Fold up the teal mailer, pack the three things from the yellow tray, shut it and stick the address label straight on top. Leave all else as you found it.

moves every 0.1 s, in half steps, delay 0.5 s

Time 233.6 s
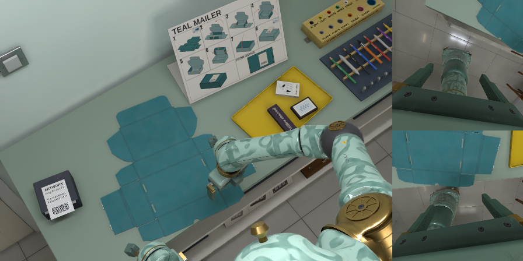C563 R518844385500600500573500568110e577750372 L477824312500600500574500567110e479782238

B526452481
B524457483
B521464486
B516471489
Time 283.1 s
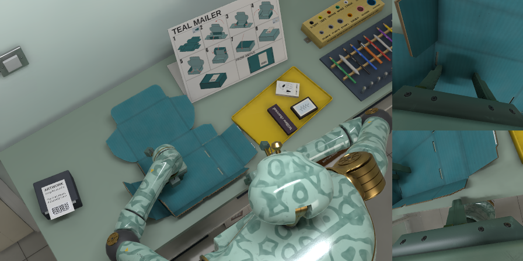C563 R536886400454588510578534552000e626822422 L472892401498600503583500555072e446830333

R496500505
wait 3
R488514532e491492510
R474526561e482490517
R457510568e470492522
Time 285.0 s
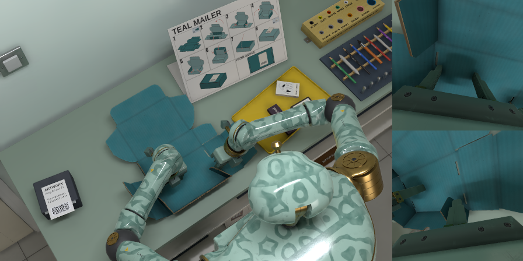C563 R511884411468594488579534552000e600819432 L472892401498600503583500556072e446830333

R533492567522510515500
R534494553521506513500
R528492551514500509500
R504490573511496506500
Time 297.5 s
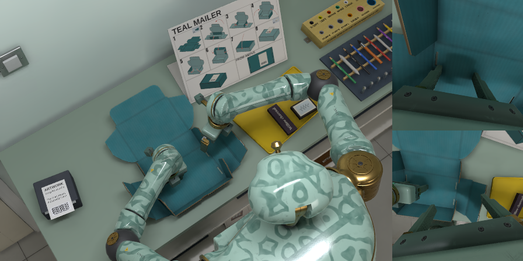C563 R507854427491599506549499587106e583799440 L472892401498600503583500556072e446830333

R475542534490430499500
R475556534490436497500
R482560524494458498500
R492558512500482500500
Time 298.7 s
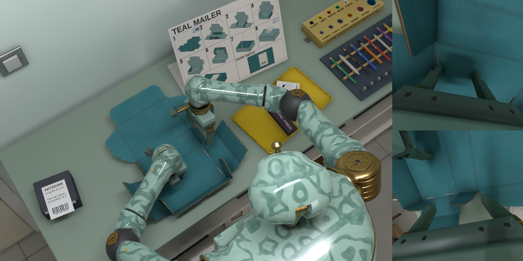C563 R497872439501599483444514582106e566811432 L472892401498600503583500556072e446830333

R515514480498500499500
R512508481505500504500
R515500478505500504500
R519496473502500501500
R520498469
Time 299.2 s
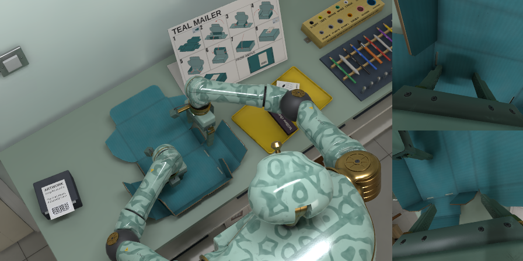C563 R498873438502598483444516581106e567812432 L472892401498600503583500556072e446830333

R521498467
R523502467493500496500
R523504467490500493500
R523508467490500493500
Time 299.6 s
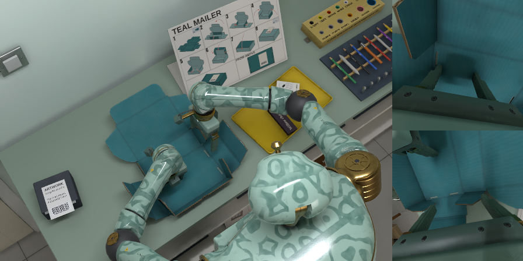C563 R501873434500599484444513582106e572813433 L472892401498600503583500555072e446830333

R520512469490500493500
R522518469490500493500
R522522471
R517528480504498501500
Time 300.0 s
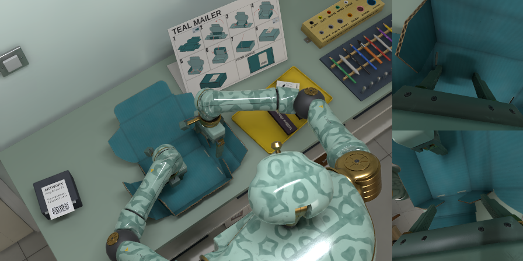C563 R505871428500599485444512582106e577813434 L472892401498600503583500555072e446830333

R510530488512498508500
R503528497508498507500
R496522505500500500487
R493522510
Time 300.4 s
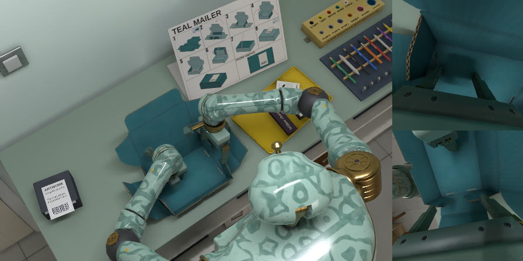C563 R509871422502598482444517581105e580813435 L472892401498600503583500555072e446830333

R492524512497500497474
R494526513502500501500
R494524511503498503486e503520490
R497524510502498501500
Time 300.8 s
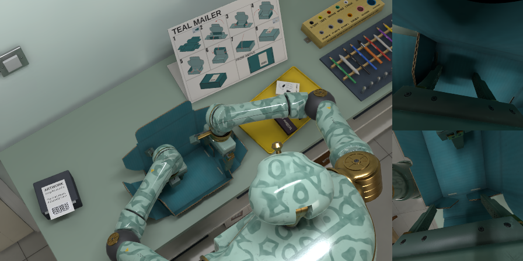C563 R511874419497599489443507582105e585816434 L472892401497600503583500555072e446830333

hold
R499518504
hold
hold
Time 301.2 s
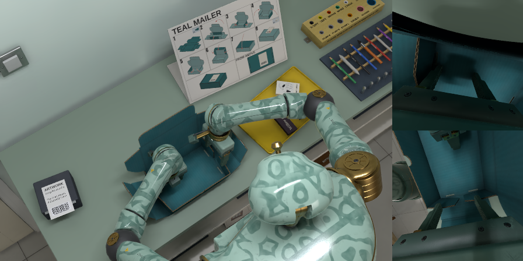C563 R510875420496599491443505582076e584816434 L472892401497600503583500556072e446830333

L499480496
L499436496499502497497
L494398498503500499500
L488392490503500499493
L478400478505498497500e454456479
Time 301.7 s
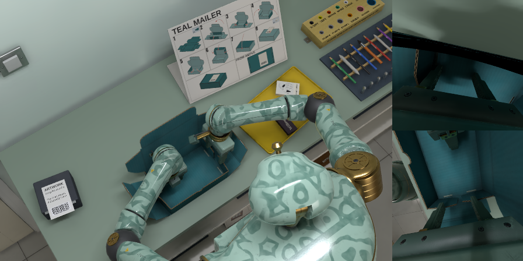C563 R510876421495600493442503582061e584818433 L472892401497600504583500556072e446830333

L463408465508498494493e448460458
R503518499499502497500 L451424457509498492500e446466439
L440440452511498491493e450472421
L428466448514498488500e457488398
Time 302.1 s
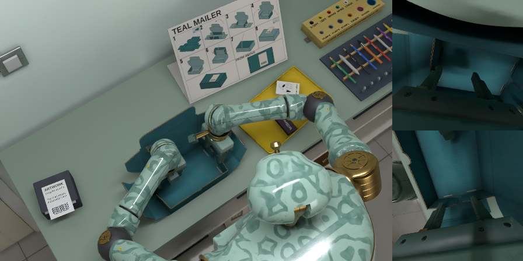C563 R509876422495600492442503581061e584818433 L472878400498600504583499556062e441825333

L419488443516498484493e468498383
L412500441516498484500e478500378
L413504445517498485493
L424518455518500483500
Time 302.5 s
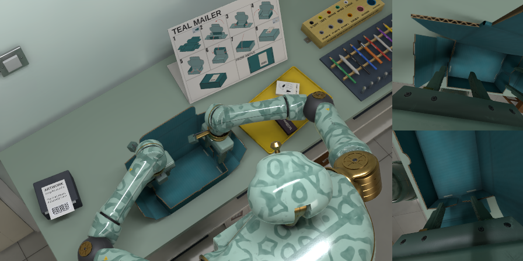C563 R509876421495600493442503582061e584818433 L464860392502599510582492557048e431817325

L439534468519500481497
L459562489519498479500
L477588507522498478500
L488602517522498478500
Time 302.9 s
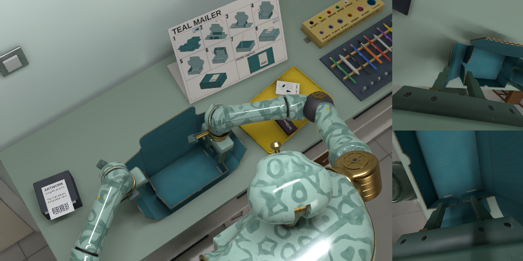C563 R509876421495600493442503582061e584817433 L447857381513597522579476556034e424815302

L497596522522498478531
L527558534519500479500
L553514544517500480500
L563494545515500480500
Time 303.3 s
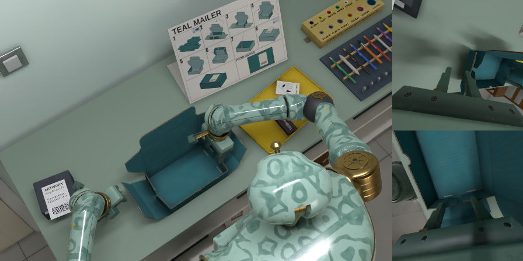C563 R509876421495600493442503582061e584817433 L436867375527589536574457552031e425816284

L557496539515500480500
L550498535514498483500
L544498533509496490500
L540492527509492499500
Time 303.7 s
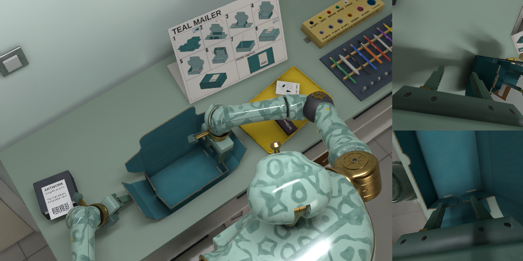C563 R509876421495600493443503582061e584817433 L438882381540578549565439545062e431827284

L532486525508488507493
L529480522510482514500
L525480521511478518494e519516481
L527482521510478528500e529526488
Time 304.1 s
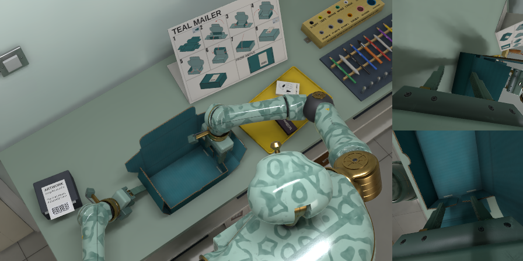C563 R509876421495600493443503582061e584817433 L449881389549567557556427539062e435833287

L529486522506478542500e541538503
L527494521496478558500e555550526
L519502519486480569493
L508518513476488568500
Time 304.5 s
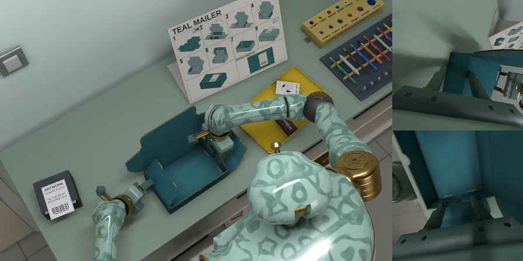C563 R509875422495600493443503582061e584817433 L455877393538565565556427539050e438835286

L498536508469496557493
L492546506470498543500
L489552503473498531497
R502514501 L484552503480500523500
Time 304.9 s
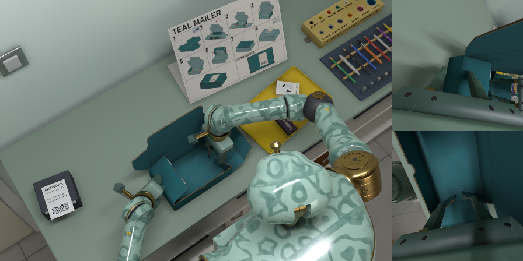C563 R509876421495600493443503582062e584817433 L461875397505571570571448548043e446842286

L481548500484500518494
L482536496489500513500
L485520493493500508493
L484514491
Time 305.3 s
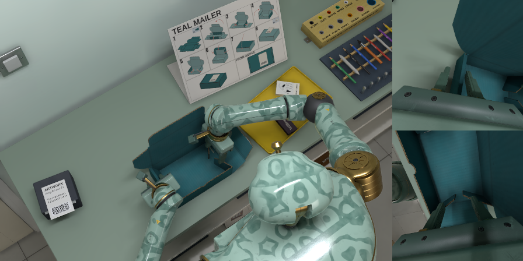C563 R509876421495600492443503582061e584818433 L462879399475578557582485556034e455849298

L482516490495498503493
L482516490
L487516494492498504494
hold
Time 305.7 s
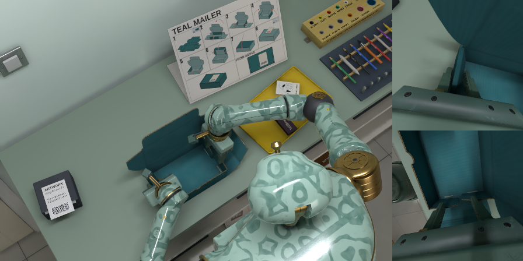C563 R509876421495600492443503582062e584818433 L460885400467579552583497556023e458850302

L492512498495498503496
hold
hold
hold
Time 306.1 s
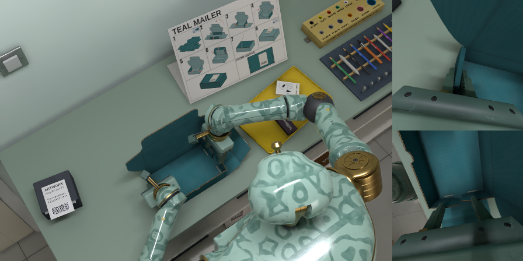C563 R509876421495600492443504582062e584818433 L458886398467579552582498557011e457850301

L494518498
L494526498
L492534498
L492542498
L492548498
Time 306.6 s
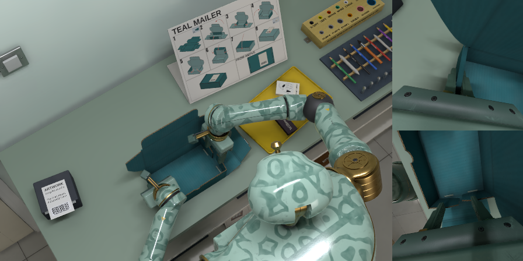C563 R509876421495600492443504582062e584818433 L458886398466579551583499556009e457850301

L492552498
L491552495
L489550494496498499503
L487550494
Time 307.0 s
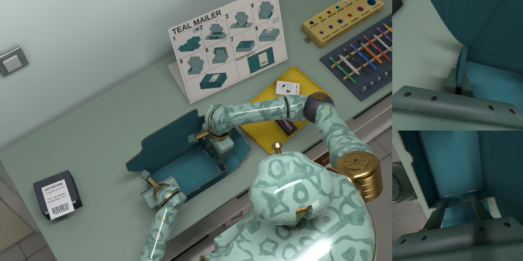C563 R509876421495600492443503582062e584818433 L458886398466579551583499556009e457850301

L484534497
hold
hold
L484530499
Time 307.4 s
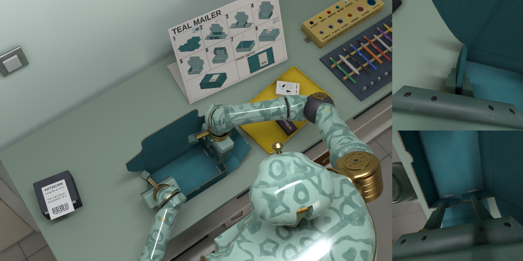C563 R509876421495600492443504582062e584818433 L458888398467579551583499556011e457850301

L483528501505498506495
L484526503
R504500499499504497500 L484524505505498506497
R507468498498514499500 L485522508
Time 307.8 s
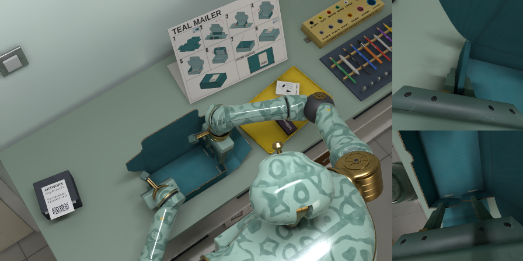C563 R509876421494600492443504582062e584818433 L458889397468581549583499556013e457850301

R506446502495530503494 L487522508505498504497
R505444506491546503500
R504456508489556503495
R503460509489560503500
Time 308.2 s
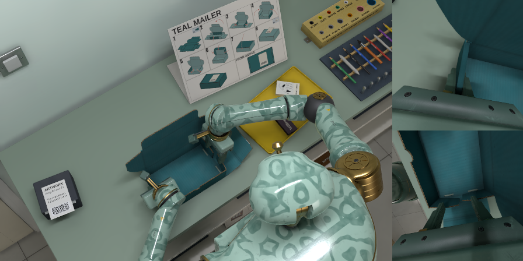C563 R509876421495600492443504582062e584818433 L458889397468582548583499555009e457850301

R507462513488560505496
R512466516488560505500
R522476524488560505495
R531484533488558505500
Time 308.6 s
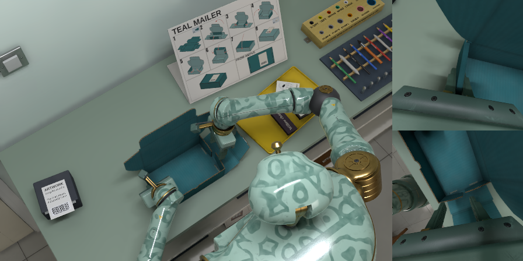C563 R511866421491599489466507594051e587813436 L457889398468582548583499556009e457850302

R545494544488558505496
R557506552488558505500
R562512555486560504496
R563512558486560504500
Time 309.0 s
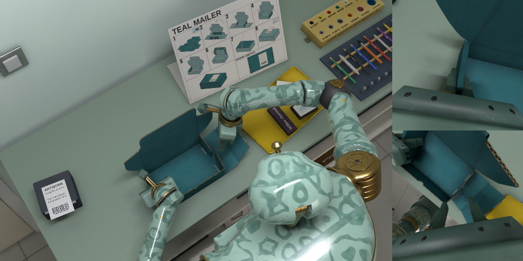C563 R514858424482598487508515599042e594808438 L457889398468582548583499556009e457850302

R562518557488556505496
R555526553487550507500
R537544543485538514500
R511568531485522522500
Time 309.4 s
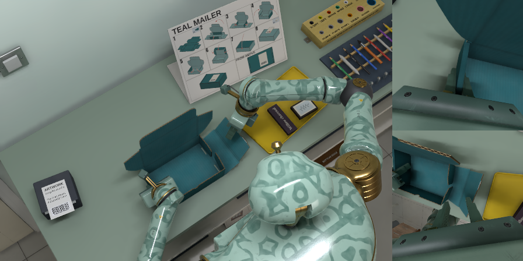C563 R524858433473596488548524584034e609805437 L457889398468582548583499556009e457850302

R493588523485508527500
R484596518486502531500
R472578504487500527520
R450540478492500518500
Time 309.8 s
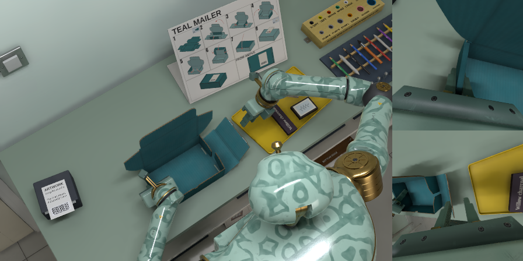C563 R536862444465593491575534557030e624803433 L457889398468582548583499556009e457850302

R433508460494500511526
R428494454494500511500
R436492459491500514500
R443496463486500519500
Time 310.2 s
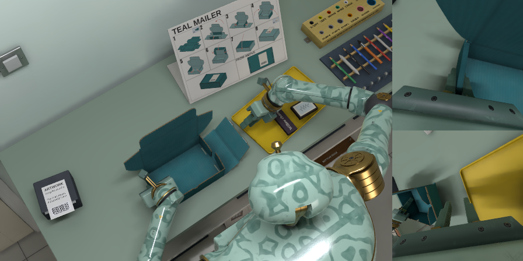C563 R536880449446583483570554547030e627811428 L457889398468582548583499556009e457850302

R448498467488500519500
R451498470493502515500
R458496474499506510497
R460488479506510508500
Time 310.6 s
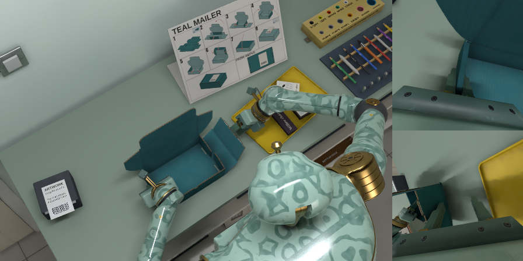C563 R523881441439576479564563543062e622818427 L457889398468582548583499556009e457850302

R466484483513514506496
R469480484520520504500
R471480480527522502496
R464482474533522496500
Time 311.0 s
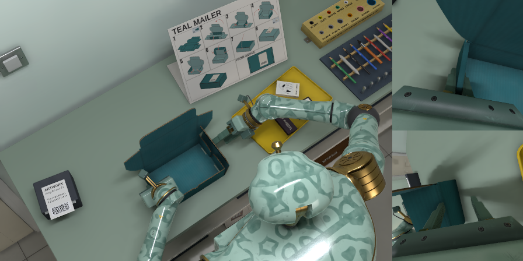C563 R512880434430567475556574538060e617823426 L457889398468582548583500556009e457850302

R462490475545520485500
R464500480558520468500
R477510495560516456493
R489526503549508451500
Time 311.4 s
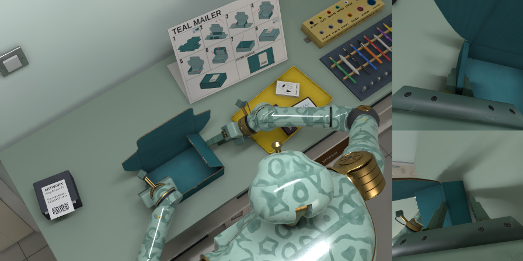C563 R507877431425566492558571539050e618824425 L456889398469582549583499556009e456850302

R497536510536502453493
R501542511525500462500
R498540512517500474496
R498538512510500480500
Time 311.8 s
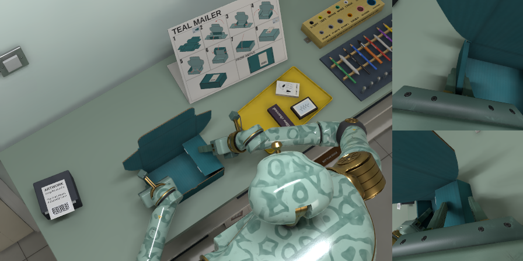C563 R501875426437573526573546551043e610834420 L456889398468582548583500556009e457850302

R498530512506500487500
R499516508504502493500
hold
hold
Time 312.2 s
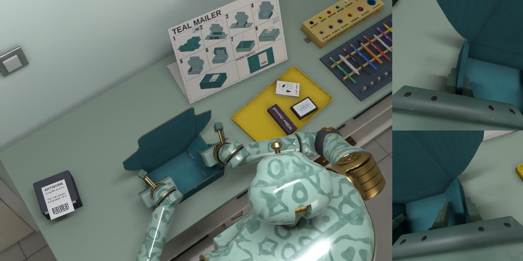C563 R500881427459579545582510556032e595840416 L456889398468582548583500556009e457850302

hold
R505506506501500498495
R508508509501500496500
R510508509501500496493
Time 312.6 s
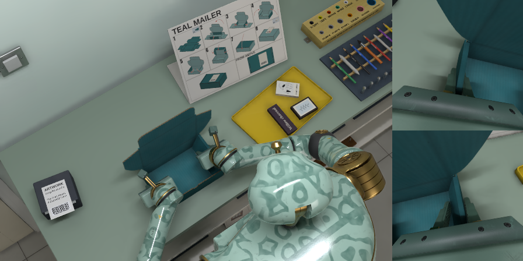C563 R500886429465580549583501556032e590842414 L457889398468582548583500556009e457850302

R510508509501500498500
R508510509501500498493
hold
R503508505501500496494
